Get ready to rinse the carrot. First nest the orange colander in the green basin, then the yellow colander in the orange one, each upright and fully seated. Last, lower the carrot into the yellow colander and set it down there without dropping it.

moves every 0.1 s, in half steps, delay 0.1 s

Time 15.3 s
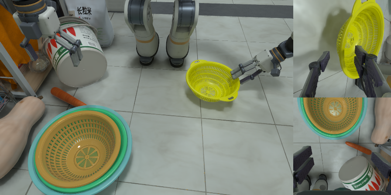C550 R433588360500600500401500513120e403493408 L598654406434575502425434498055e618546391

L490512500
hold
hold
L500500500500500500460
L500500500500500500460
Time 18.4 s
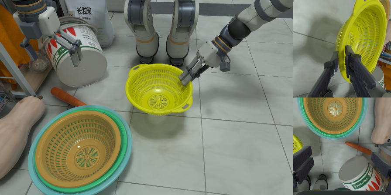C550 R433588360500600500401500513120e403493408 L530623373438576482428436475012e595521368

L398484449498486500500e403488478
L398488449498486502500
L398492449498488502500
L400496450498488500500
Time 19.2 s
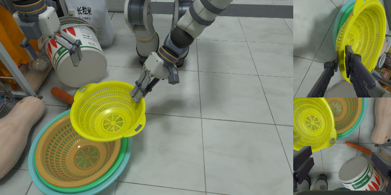C550 R433588360500600500401500513120e403493408 L488621353443577471432436463012e554518364

L411508453498490502500
L421508457498492500500
L437504464496494501500
L450502470
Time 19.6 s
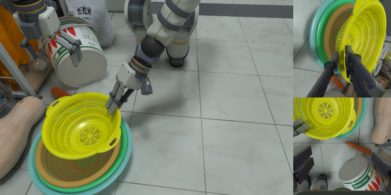C550 R433588360500600500401500513120e403493408 L469623343445577467435436459012e537521370

L472500480e484518511
L492500491
hold
hold
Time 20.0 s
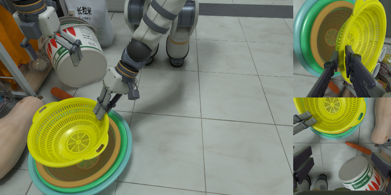C550 R433588360500600500401500513120e403493408 L462623339446577466435436459012e531524373

hold
hold
L498520498
L493538497e499546508
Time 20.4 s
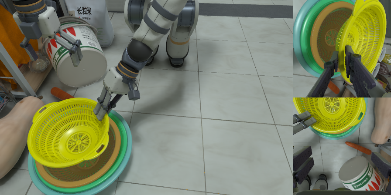C550 R433588360500600500401500513120e403493408 L462623339446576465436436459012e532524373

L494532499e501542506
L498514500e502520502
Le500504500
hold
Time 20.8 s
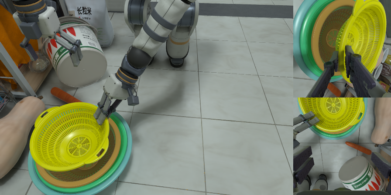C550 R433588360500600500401500513120e403493408 L461629339446576465436436459012e531531374

hold
hold
L503506493502506498500
L506512489503514495500
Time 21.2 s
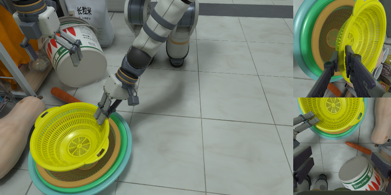C550 R433588360500600500401500513120e403493408 L461629339446577466435436459012e531531374

L508516486503518495500
L508516486502518498500
L507514484502518498500
L507514484501516496500
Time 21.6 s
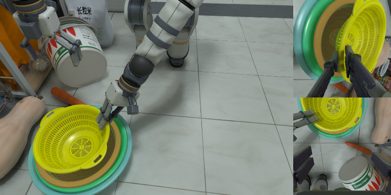C550 R433588360500600500401500513120e403493408 L463632336444579475428439466012e533535374

L505516485501516496500
L504518487501516496500
L503524493501506496500
L500528502499494496500
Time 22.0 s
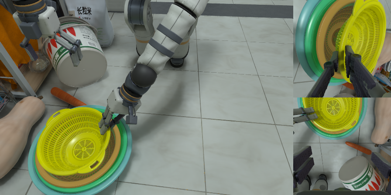C550 R433588360500600500401500513120e403493408 L464635333445582483422443474012e533542377

L496532511499486496500
L495530509501488496512
L495518507502492498500
hold
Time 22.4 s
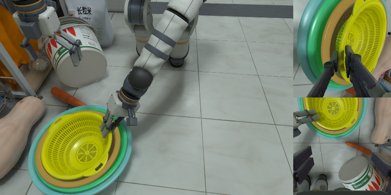C550 R433588360500600500401500513120e403493408 L464641335449583480423445468013e530549382

hold
hold
hold
hold
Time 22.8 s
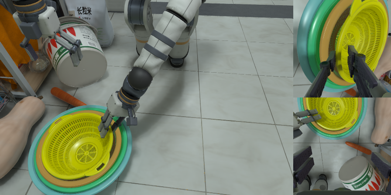C550 R433588360500600500401500513120e403493408 L464642335449583479423445467025e529550383

hold
R490524512502490500460e483526509 L511482502
R480548524502478498460e469556518 L522462508
R473566533503470495460e464570527 L535440514
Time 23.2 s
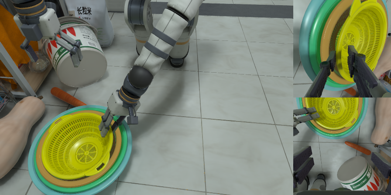C550 R432591362501600501400500508120e402494408 L465640335449583479423445467025e530547381

R472572535503466495500e466568526 L547430522502502498500
R470572536501464496500e475554523 L557440537503502493500
R470572536503462495460e483542519 L564458554507502491500
R471566533503462495482 L564476564507500491500
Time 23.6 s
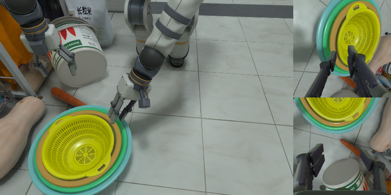C550 R426606369503600504401504483079e396508413 L475627341451585479422447467025e536524370

R471564533503464495500 L559488561507500491500e508448497
R473564533503464495500 L550498554505502491500e500464500
R473566533503462495500e501524496 L540500546505502493500e504476499
R475564531502462498500 L525500528
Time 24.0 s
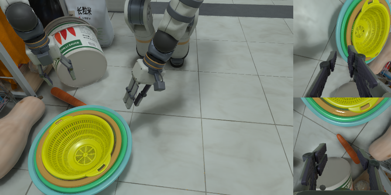C550 R420619376506599509410509458064e394515414 L486625353456588482419452466025e539513368

R475564531502462498500
R475568533503462495500
R477570530503462495500
R477574530503464495500
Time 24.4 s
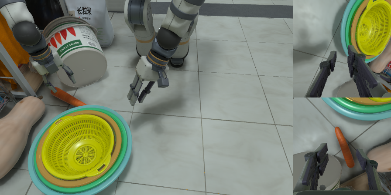C550 R415633382506599513425513435064e396521412 L489625355457589483419454465025e540512368

R479576530503464495500
R484574527501466496500
R490570522502470498500
R495560515502480500500
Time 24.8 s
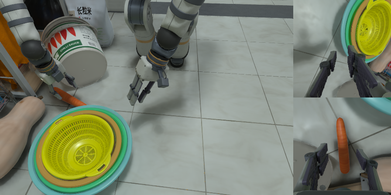C550 R412649388506598516443517419064e399532410 L489625355457589483418454465025e540512368

R500548510500488500500
R501526504
hold
hold
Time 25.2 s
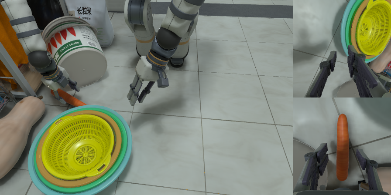C550 R411657390505598517450517415064e403540409 L489625355457589483418454465025e540512368

R500500500
hold
R502510502
R503528504500498500500
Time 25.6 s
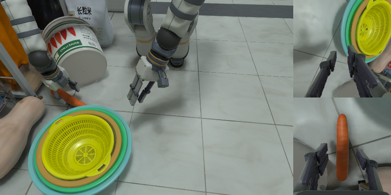C550 R411657390505598517450517415064e403540409 L489625355457589483418454465025e540512368

R503542508e517540503
R503546508e519544505
R503542508500500502500e521540502
R501534506
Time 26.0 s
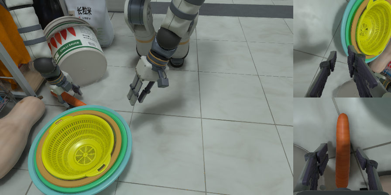C550 R412666391505598518450518415064e406546409 L489625355457589483418454465025e540512368

R501522504
hold
hold
R500500498
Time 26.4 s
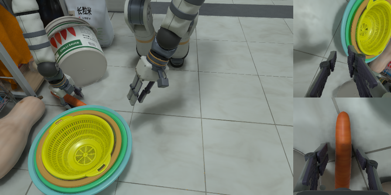C550 R412669392504598518450518415064e409551409 L489625356457589483418454465025e540512368

R500500500500500500460
R500500500500500500460
R500500500500500500460
hold
R500500500500500500460
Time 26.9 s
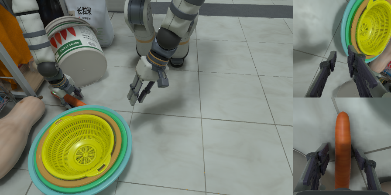C550 R412669392504598518450517415051e409551409 L489625356457589483418454465025e540512368

R500500500500500500460
hold
hold
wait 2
R500472498498500500500
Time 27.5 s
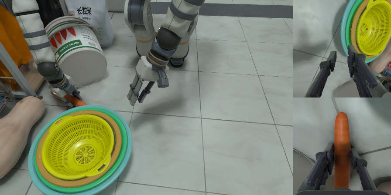C550 R412669392504598518450517415035e409551409 L489625355457589483418454465025e540512368

R501440494496500499500
R509414480491504495500
R518402464487506494500
R527400447483506493500e462424517
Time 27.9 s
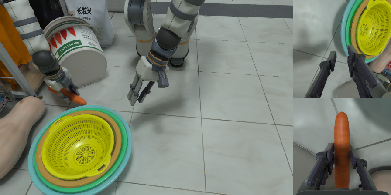C550 R413657389506599512449513415035e403541409 L489625355457589483418454465025e540512368

R535406435480508491500e471438519
R540414426480508491500
R543420419478508492500
R544426415476508492500
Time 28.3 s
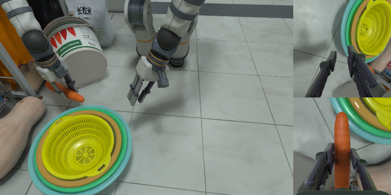C550 R420638376511599498445504416035e397526412 L489625355457589483418454465025e540512368

R545432411474508490500
R547440409474508490500
R550448404474510490500
R552458402474510492500e520500472
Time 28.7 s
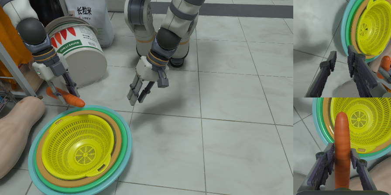C550 R430625357517596479440493420035e397520410 L489625356457589483418454465025e540512368

R553466395474508492500
R553478397476508492500
R553488397476508492500
R549496406479508494500
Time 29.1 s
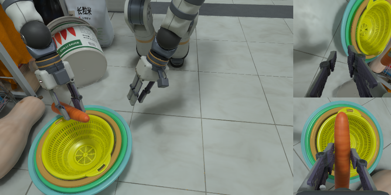C550 R441619336521590462435484426035e403521402 L489625355457589483418454465025e540512368

R543502418481506495500
R535504431487504498500
R525504447492504499500
R515502467
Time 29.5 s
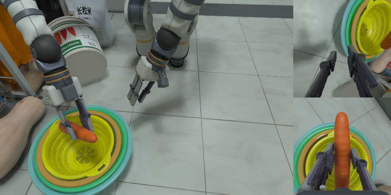C550 R450620320522585452431479431035e412526394 L489625355457589483418454465025e540512368

hold
hold
R498498500
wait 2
R500528500
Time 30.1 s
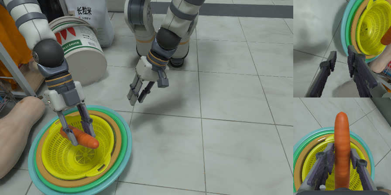C550 R451620318522584451431478432035e415527392 L489625355457589483418454465025e540512368

R500556500502500502500e523542492
R498574500505500503500e531554493
R498578500
R500574498
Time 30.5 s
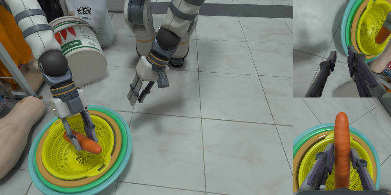C550 R451630318521585452431478431035e419534391 L489625356457589483418454465025e540512368

R499562496500502502500
R498546498
R496532499
R498518498
